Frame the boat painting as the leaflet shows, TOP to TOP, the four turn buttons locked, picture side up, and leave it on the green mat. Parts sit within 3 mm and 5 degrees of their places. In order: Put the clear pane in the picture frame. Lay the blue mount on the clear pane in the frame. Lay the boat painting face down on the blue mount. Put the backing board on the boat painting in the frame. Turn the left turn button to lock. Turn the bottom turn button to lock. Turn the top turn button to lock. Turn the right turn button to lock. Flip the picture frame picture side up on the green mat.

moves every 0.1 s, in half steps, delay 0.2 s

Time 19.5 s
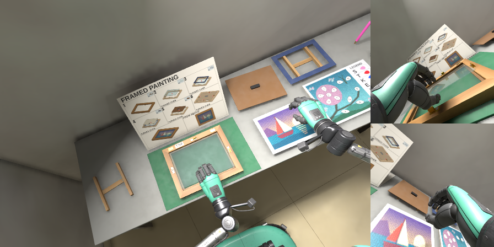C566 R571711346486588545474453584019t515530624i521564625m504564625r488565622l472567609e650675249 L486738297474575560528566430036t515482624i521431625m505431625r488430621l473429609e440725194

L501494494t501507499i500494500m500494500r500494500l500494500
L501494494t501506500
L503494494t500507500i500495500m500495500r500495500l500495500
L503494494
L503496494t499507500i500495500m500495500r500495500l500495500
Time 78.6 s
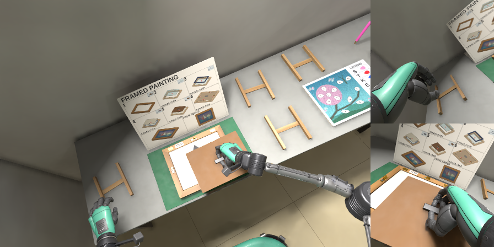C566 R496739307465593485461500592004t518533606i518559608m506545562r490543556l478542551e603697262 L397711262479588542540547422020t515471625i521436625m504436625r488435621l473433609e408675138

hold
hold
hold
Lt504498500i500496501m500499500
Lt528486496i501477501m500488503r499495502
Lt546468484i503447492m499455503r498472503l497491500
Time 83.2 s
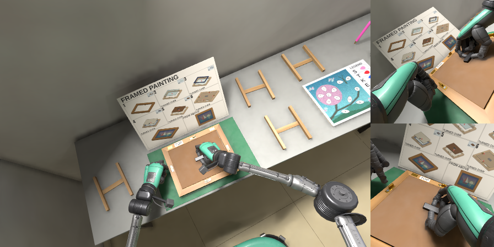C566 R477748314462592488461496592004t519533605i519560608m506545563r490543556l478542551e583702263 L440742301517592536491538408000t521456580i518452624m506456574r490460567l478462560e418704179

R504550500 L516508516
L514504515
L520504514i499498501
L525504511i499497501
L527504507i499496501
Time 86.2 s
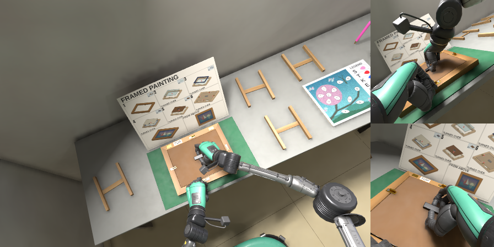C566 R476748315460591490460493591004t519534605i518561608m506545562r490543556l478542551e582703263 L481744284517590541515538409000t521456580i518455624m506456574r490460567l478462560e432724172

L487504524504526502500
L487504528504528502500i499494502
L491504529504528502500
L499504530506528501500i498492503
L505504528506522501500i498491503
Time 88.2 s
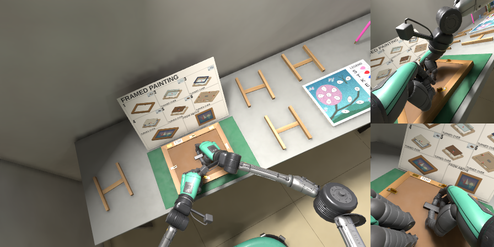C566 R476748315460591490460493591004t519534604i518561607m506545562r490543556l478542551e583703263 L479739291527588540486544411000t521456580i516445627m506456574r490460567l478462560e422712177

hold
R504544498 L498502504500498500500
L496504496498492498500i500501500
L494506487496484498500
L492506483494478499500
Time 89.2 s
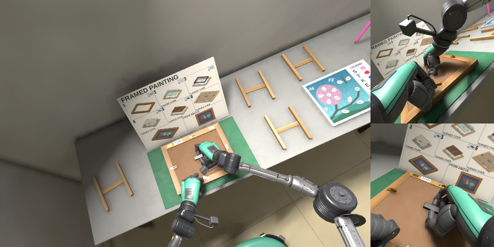C566 R476748315460591490460493591004t520534604i518561607m506545562r490543556l478542551e583703263 L478742287522589540502541409000t521456580i517452625m506456574r490460567l478462560e426718172

L501508530502514502500
L501508526502520500500
L501508526504522502500i499495502
L503510528504522502500i499494502
L511508525i499493503
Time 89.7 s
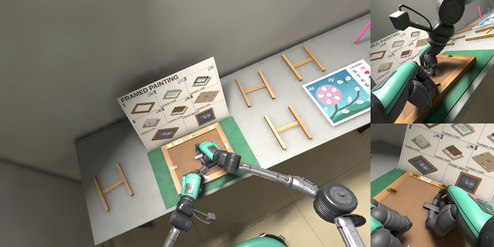C566 R476748315460591490460493592004t519534604i518561607m506545562r490543556l478542551e583703263 L479744292526588539490543410000t521456580i519460621m506456574r490460567l478462560e424714177

L519508522500506500500
L524508519i498488505
L526508515i498489504
L523508511i497485505
L519506508i497482506
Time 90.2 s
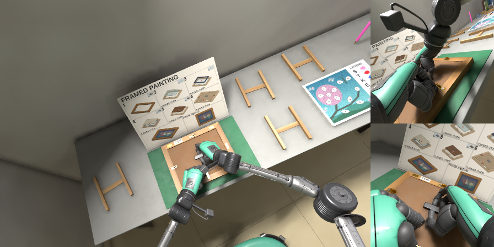C566 R476748315460591490461493592004t519534604i518561607m506545562r490543556l478542551e583703263 L481744296527588539484544412000t521457581i519461621m506456574r490460567l478462560e424712181

L506502503i497481506
L492498499i496480506
L485486496i497480506
L487476495500498498500i497484504
L487482495i500502499
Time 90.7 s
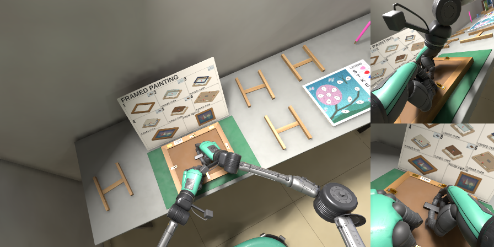C566 R476748315460591490460493592004t519534604i518561607m506545562r490543556l478542551e583703263 L480742295528588539483544412000t521456580i516446626m506456574r490460567l478462560e423711180

Li501508498
Li502509498
Li501503499
hold
hold
L496504504
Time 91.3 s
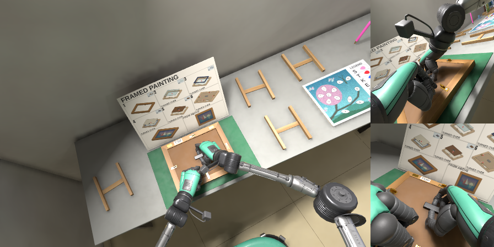C566 R476748315460591490460493592004t519534604i518561607m506545562r490543556l478542551e583703263 L478740294527588539485544411000t521456580i518452625m506456574r490460567l478462560e422710179

L495506507i500501500
hold
L497506506i499500500
hold
hold
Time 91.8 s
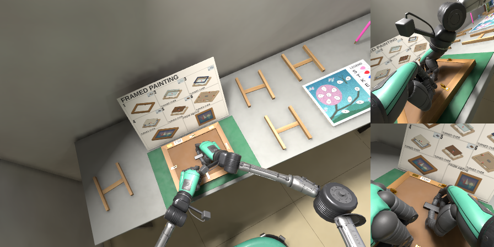C566 R476748315460591490460493592004t519534604i518561607m506545562r490543556l478542551e583703263 L478740294527588539485544411000t521456580i517452624m506456574r490460567l478462560e422710179

R501536494t500513495i503483492 L491498507498496502500
R501528494t500505498i501492497 L481494510494492505500
R501520494t500499500i500499500 L478490515493490507500
R502508496i500501500 L482490516493492509500
R506480497498500498500t500497500i500502500 L489492523495496511500
R513450505504496498500t500497501i500503501 L496494533497502510500
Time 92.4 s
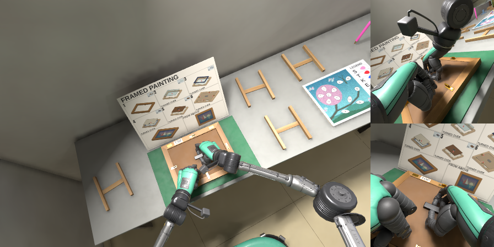C566 R476748315461592489461494592004t519534604i518562607m506545562r490543556l478542551e583703263 L474739296522590537488540409000t521456580i517453624m506456574r490460567l478462560e422709181

R537440524516484498500t500495502i500504500m500500501e542468511 L507500540499510510500
R565458543528472499500t499495501i499504500m500499505r500500503l500499501e563468507 L515504543501516510500
R583478555536466498500t498496501m500498507r500498506l501498505e576476499 L519508546501516510500
R585484557538466498500m500498508r500496505l500498504e574478494 L517510542501516508500
R585488555538466498500t499499501m500500506r500498505l501498506e567476490 L511526527
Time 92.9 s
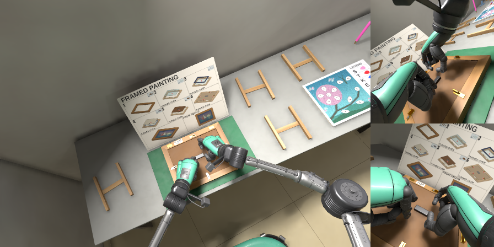C566 R485738321464593497449483584012t519528605i518567608m506544565r490543557l478541551e594697265 L475738305516592535478538410000t521456580i517453624m506456574r490460567l478462560e426706192

R580486551536466500500m500501505r500500503 L503538510
R552490534524478499500m500501503r500501503l501500504 L502550498
R522498514r500500502 L500550496
R500500500502498500500 L498542496i500499500
R498506502r500499501 L498542498
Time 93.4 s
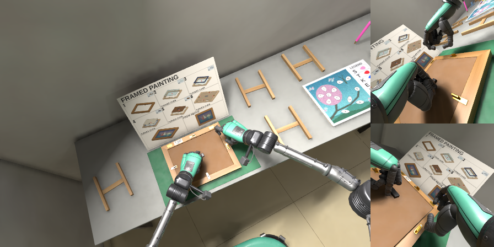C566 R503734333464592514430463561014t517526606i517568607m506544574r490541564l479539559e606692263 L477744310516592535472539412000t521456580i517453624m506456574r490460567l478462560e429707195

L498540500494500503500i500499500
Rr500500501 Li500499500
Li500499500
hold
R497504506 L500540498
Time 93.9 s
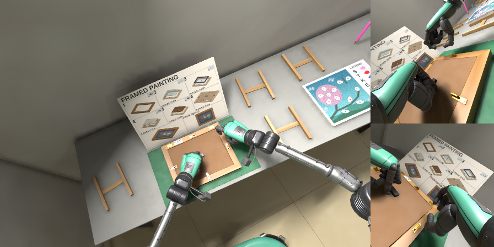C566 R503735333464592514430463561014t517526606i517568607m506544574r490540566l479539559e606693263 L477744310517591537472540413000t521456580i517453624m506456574r490460567l478462560e429707194

R495506509
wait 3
Ri500501501
Rt515508503i499508506m500500508r500500502 Li500498500
Rt537525500i500532510m498512534r499501520l501497506
Rt547544488i502557501m497556551r495531550l496509531
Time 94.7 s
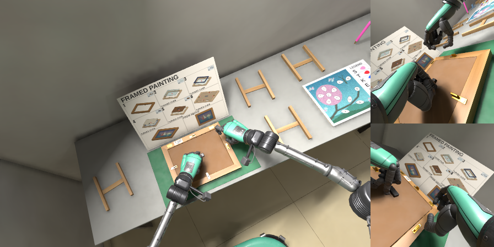C566 R503735333464592514430463561014t518527606i517568608m506544574r490540566l479539559e605693263 L477744310517591537472540413000t521456580i517453624m506456574r490460567l478462560e429707194

Rt535556474i506564484m498600526r490583544l487544544
Rt504557466i508541484m500598494r493601511l477578523
Rt490540474i508517489r496577482l483575497 Li499498500
Rt493519485m501516488l489540486 Li499497500
Rt498501500i498488511m500495505r501506495l499510492
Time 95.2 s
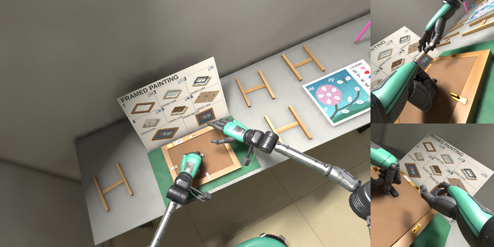C566 R503735333464592514430463561034t566592582i523639602m504643612r481626612l462594603e605693263 L477744310517591537472540413000t521456580i517453624m506456574r490460567l478462560e429707194

Rt498483511i491459524m499453522r501479514l501490507
Rt487469515i492428525m500409503r504426517l510455513
Rt474458508i496422512m502405466r507402482l517427491 Li499496501
Rt467459497i499449501m503439453r507422455l517434464
Rt476471495i500476497r504466454l516466460 Li499495501
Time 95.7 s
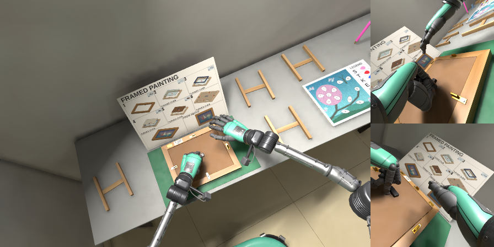C566 R503735333464592514430463561000t552583587i517588628m503582622r484596619l463591604e605693263 L477744310517592537472540413000t521456580i517453624m506456574r490460567l478462560e429707194

Rt487485494l507494474 Li499495501
Rt495495497m500499494r500499493l500500492 Li499494501
R493504507t498498498i500496499m500500495r500500495l500500496 Li499493501
R472510515502498504500t498498499i500496499 L500542500
R450514524505496509500 L498544500i499493501
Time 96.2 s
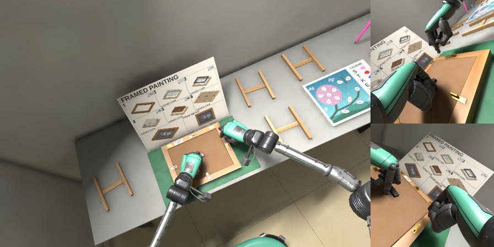C566 R503735333464592514430463561000t523546582i517551626m506543577r490539569l477539561e605693263 L477744310517592537472540413000t521456580i517452624m506456574r490460567l478462560e429707194

R439518527505496511500t499499499 Li499492502
R435516530505496511500t499499499
R435518530505496511500 Li498491502
R437518529507496511500
R437516529507496511500 Li498491502
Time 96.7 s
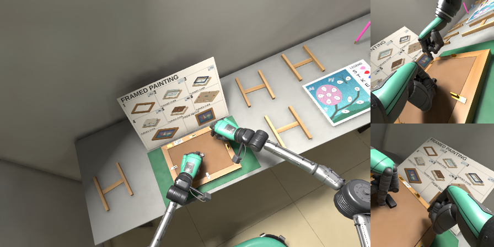C566 R489737338456588517431455557000t521544581i517548625m506543574r490540566l478539560e590697265 L477744310517591537472540413000t521456580i517452625m506456574r490460567l478462560e429707194

R435514530507494511500 Li498490502
R435516532507496509500
R443522527505496509500 Li498490502
R466526516 Li498490502
R488532503 Li498489502
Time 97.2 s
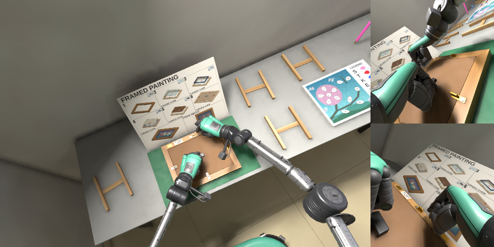C566 R473739344447583520434445551000t521544580i517548625m506543574r490540566l478539560e567702262 L477744310517591537472540413000t521456580i517451625m506456574r490460567l478462560e429707194

R508526497 L500544502
R513516490 Li498489502
R515510488 Li498489502
R511508487500500500500
R506506481
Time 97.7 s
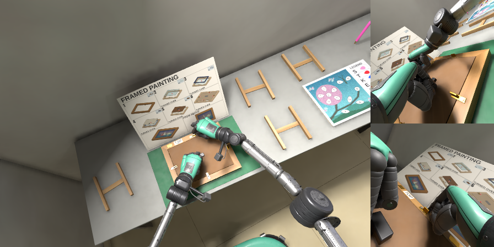C566 R472744343445581520435444550000t521544580i517549625m506543574r490540566l478539560e569706260 L477745310517591537472540413000t521456580i517448626m506456574r490460567l478462560e429707194

R501506476i501496499
R495506474i501495499e529496507 Li499493501
R487506475i501494498e519492508 Li499494501
R480506480i501493498e505492506 Li499495500
R472506483i501492498 Li499496500
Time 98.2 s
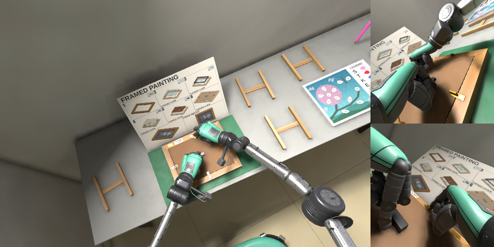C566 R473744338446581521435443550000t521544580i516555626m506543574r490540566l478539560e577706261 L477745310517591537472540413000t521456580i516446626m506456574r490460567l478462560e429707194

R468504486i501491497
R468506484i502491497 Li499496500
Ri501494498
R483506490i501496498 Li499496500
R500502498i500499499
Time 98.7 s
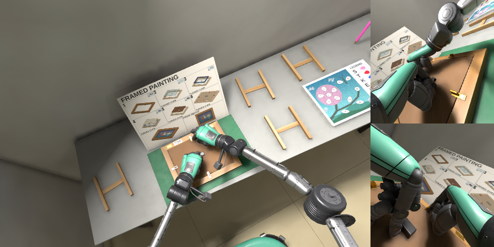C566 R470744336446581522435443551000t521544580i518544623m506543574r490540566l478539560e575704262 L477745310516591537472540413000t521456580i516448626m506456574r490460567l478462560e429707194

R521496508i500498499 Li499496500
R547484523496502496500i500502501
R566476533493504493500i499504502 Li500498500
R578482535491506489500
R586494527489506489500i499504501e564468511
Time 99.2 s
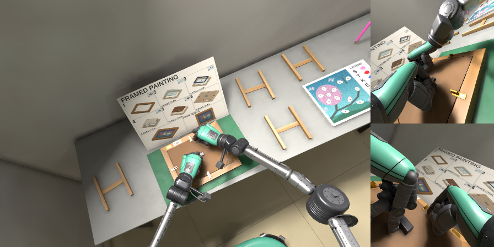C566 R476741337447582520434445551000t521544580i518543623m506543574r490540566l478539560e582702264 L477745310517591537472541413000t521456580i516447626m506456574r490460567l478462560e429707194

R587500508489508489500e577466505 Li500499500
R585506486489508489500
R581510465491506489500i500502501 Li500499500
R575512451493504491500i500502501 Li500499500
R572512445493504493500
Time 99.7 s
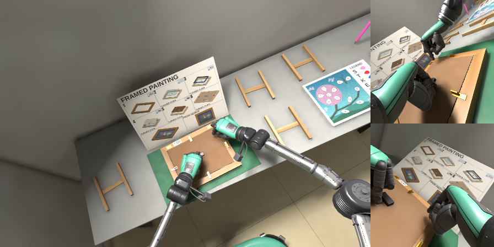C566 R498739338456588517433455560000t521544580i518545624m506543574r490540566l478539560e602694264 L477745310517591537472541413000t521456580i517448626m506456574r490460567l478462560e429708194

R563514451491504493500
R537520470
R507528487
R487526493498504498500
R479516492496512498500 Li500500499
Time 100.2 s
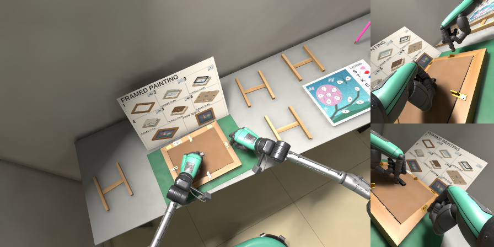C566 R513742326461591514433462564000t521544580i518547624m506543574r490540566l478539560e616694258 L477745310516591537472541413000t521456580i517448626m506456574r490460567l478462560e429708194

R479508490496520498500
R475508489494524499500
R471508493494526497500i499501500
R470508497494528497500
R468506502496528498500e464526504
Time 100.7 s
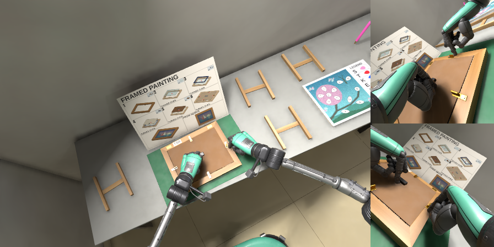C566 R510744324465592517443464574000t521544580i517547624m506543574r490540566l478539560e613701256 L477745310516591537472541413000t521456580i517449625m506456574r490460567l478462560e429707194

R473506509496526498500i499503501
R478506521498516498500i499506502
R485506528i499507502 Li500501499
R489506531i498509503
R491508529i499505502
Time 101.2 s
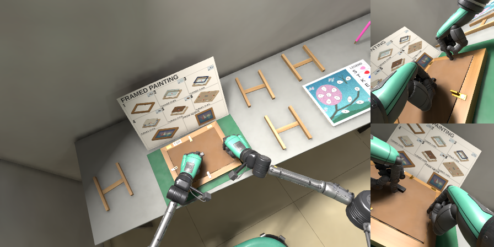C566 R503744325469593520458467585000t521543581i518541622m506543574r490540566l478539560e605705258 L477745310517591537472541413000t521456580i516448626m506456574r490460567l478462560e429708194

Li500501499
R498504504
R507500487 Li500501499
R511494475
R511484477498498500500i500499500
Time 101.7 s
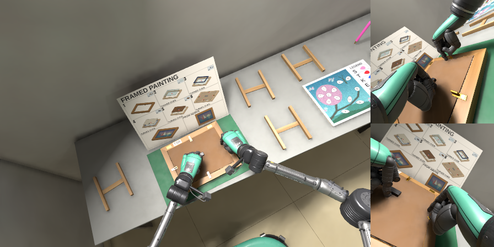C566 R503744328470593521458467585000t521544580i517549625m506543574r490540566l478539560e604705258 L477745310517591537472541413000t521456580i517449625m506456574r490460567l478462560e429708194

R511478489500496500500
R506484499i500498499
Ri500498500
hold
hold
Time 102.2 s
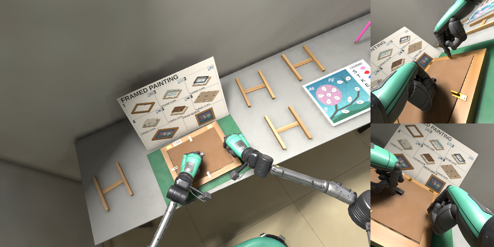C566 R505739323469593521456467584000t521544580i517547624m506543574r490540566l478539560e608703257 L477745310517591537472541413000t521456580i517449625m506456574r490460567l478462560e429708194

hold
R498504504498498500500i500499500
R509504509500486500500
R520506516502474502500i500500501
R528506519502468502500
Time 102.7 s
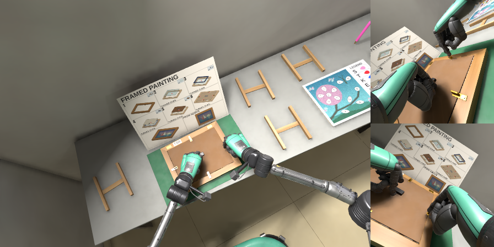C566 R505739323469593520455467583000t521544580i517547624m506543574r490540566l478539560e609703257 L477745310517591537472541413000t521456580i517449625m506456574r490460567l478462560e429708194

R526506517502468504500
R516518514502480504500
R501532510500492502500
R486532504498502498500
R478518502498508498500
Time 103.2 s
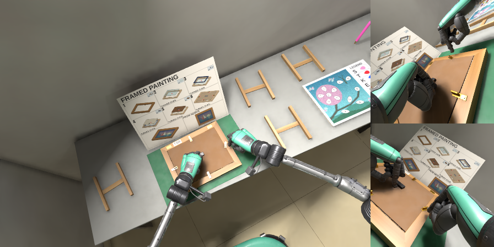C566 R510741326463592515439464570000t521544580i517547624m506543574r490540566l478539560e614698257 L477745310517591537472541413000t521456580i517449625m506456574r490460567l478462560e429708194

R476508501496516498500e478516502
R476508499496520498500
R472508499496524498500 Li500501499
R470508503496522498500
R473508513496516498500
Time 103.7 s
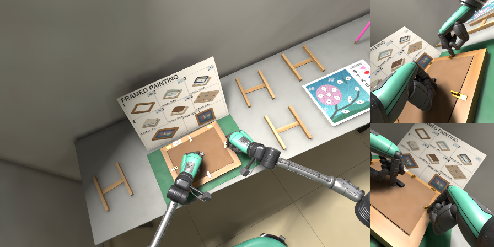C566 R507743326466592517447466577000t521544580i518544623m506543574r490540566l478539560e609702257 L477745310516591537472541413000t521456580i517449625m506456574r490460567l478462560e429707195

R476508523
R483508526500502500500i499506502
R487508526
Ri498511504
R494506515i497514506
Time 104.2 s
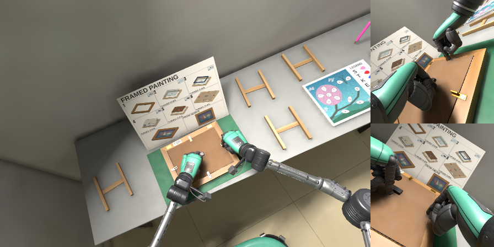C566 R503744328468593519453468582000t521542581i519537620m506543574r490540566l478539560e603704259 L477745310516591537472541413000t521456580i517448626m506456574r490460567l478462560e429707194

R500502500i497516506
R507496487i497517506 Li501503499
R510486485500498500500i497519507
R511478493i497517505 Li501503499
R506482499500498500500i497515504
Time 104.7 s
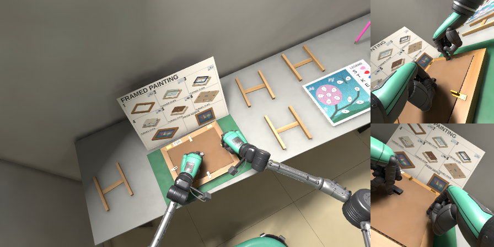C566 R503743326468593519453467582000t521544580i518546623m506543574r490540566l478539560e606704258 L477745310517591537472541413000t521456580i517449625m506456574r490460567l478462560e429707194

Ri498509502
R498502504i501496499
Ri501492498 Li500502499
Ri501492498 Li500502499
Ri501495499 Li500502499
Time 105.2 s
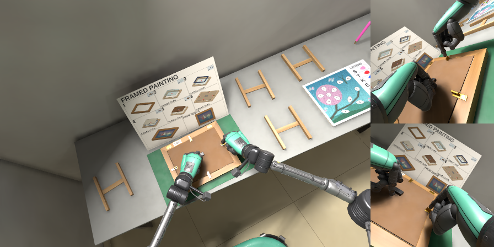C566 R505739325468593519452467581000t521544580i516557627m506543574r490540566l478539560e608703258 L477745310517591537472541413000t521456580i517449625m506456574r490460567l478462560e429707195

R508502501498494502500i501496499 L500520496492496501500i500502499
R526500495497482506500i501496499 L500480496492490501500
R543496489495474511500 L484456484494486497500e482490486
R549488484495472513500 L455452459497486490500e459482456
R548486478495470513500 L428470436498488484500i500499500
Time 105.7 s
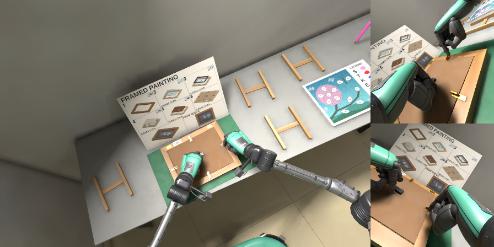C566 R508740325464592515447467578000t521544580i517549625m506543574r490540566l478539560e614699256 L477742310515592535476538411000t521456580i517453624m506456574r490460567l478462560e428707193

R546488481495470511500 L419488427498492480500
R549492484495472511500 L415494429498492478500i500499500
R549492486493472511500 L417498429498492480500i500499500
R537494488495476511500 L419498427498494480500
R517494492e507502493 L419496427498494480500i500499500
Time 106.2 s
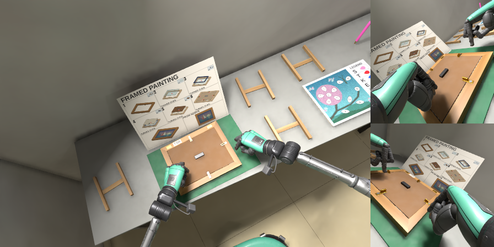C566 R519737320453588501432463564000t521544580i517548625m506543574r490540566l478539560e625692252 L459736294526590536491539408000t521456580i518455624m506456574r490460567l478462560e415702172

L433496443498494484500
L465498472
L493502493500500496500i500499500
hold
hold
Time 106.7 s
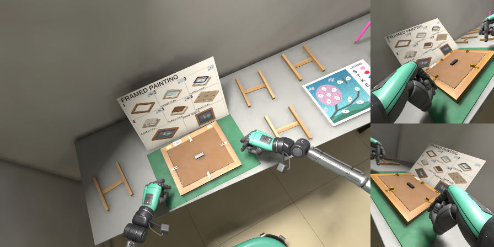C566 R523735318450587496429462559000t521544580i517548625m506543574r490540566l478539560e626692251 L444735281535587536500539408000t521456580i518455624m506456574r490460567l478462560e410695159

Li499497501
hold
Li499498501
R502500498 L504500498
R502498496 L504498496i500498501
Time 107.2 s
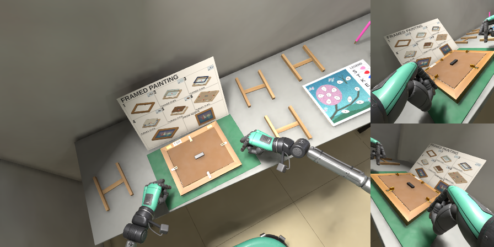C566 R523735318450587496429462559000t521544580i517548625m506543574r490540566l478539560e626692251 L444735281535586536500539408000t521456580i517454624m506456574r490460567l478462560e410695159

Li500499500
hold
hold
R498536498 L500538500
R494566499 L500570500
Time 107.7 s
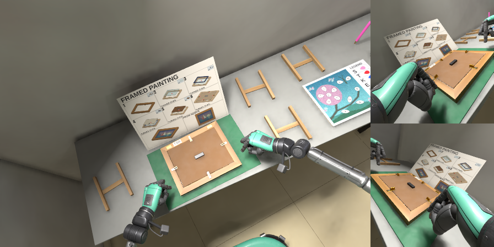C566 R523735318450587496429462559000t521544580i517548625m506543574r490540566l478539560e627692251 L445735280535586536500539408000t521456580i518454624m506456574r490460567l478462560e410695159

R490568497 L504572502i500498501
R488540497 L509542505
R487518491 L515520504
R485506490 L519506506e503504512
R483498490 L519500508
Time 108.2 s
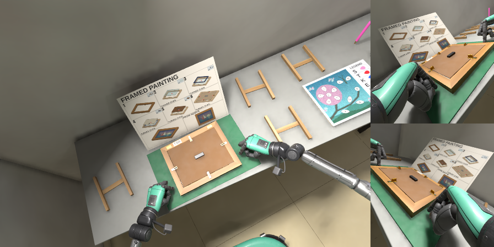C566 R521747317450587496429462559000t521544580i517548625m506543574r490540566l478539560e623698251 L446748281535586536500539408000t521456580i518453624m506456574r490460567l478462560e412700161

R483496492 L517494508
R487480491 L514480502i499499500
R490456487 L516456498i499497501
R500424478i499505502e524458499 L517422488i499496502
R506406465i499506502e534448494 L523404475i499493502
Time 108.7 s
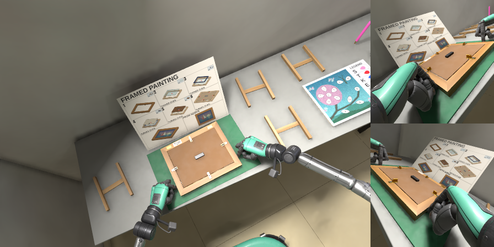C566 R518745316451587496429462559000t521544580i518543623m506543574r490540566l478539560e624695252 L448746282534587536500538408000t521456580i518457623m506456574r490460567l478462560e412699161

R513394452e544444483 L530392460i499493502
R519394439498498502500i499507502e547446472 L535392450i498490504
R524398429i499506502 L539396439i498490504
R526404425i498509503 L543404435i498490504
R525418423i498510503 L543416433i498491503
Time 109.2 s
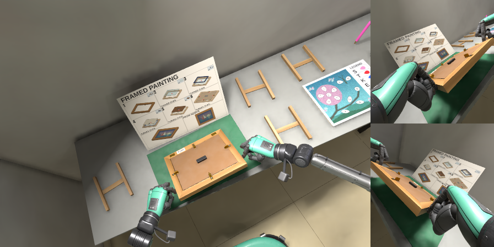C566 R523722307451587497429462559000t521543580i518543623m506543574r490540566l478539560e635681246 L453722273534587536500538408000t521456580i518457622m506456574r490460567l478462560e408688152

R522428429i498508503 L541428437i498490503
R516448442i498510503 L535448450i498491503
R507466459i498510503 L526466467i498490503
R493480491i498514504 L512480499
R478486523 L497486530i498490503
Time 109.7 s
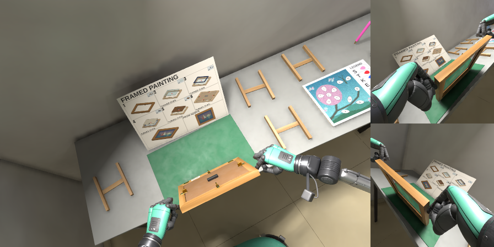C566 R530705291451587497429462559000t521544580i518542622m506543574r490540566l478539560e644673235 L460705258534587536500538408000t521456580i518454624m506456574r490460567l478462560e407677141

R463492550i498514504 L485492560
R455496567i497516505 L476496575
R451500578i498514505 L472502586
R447506583i497518505e435528566 L468506592i498489503e507540584
R445514585i497516504 L468516594
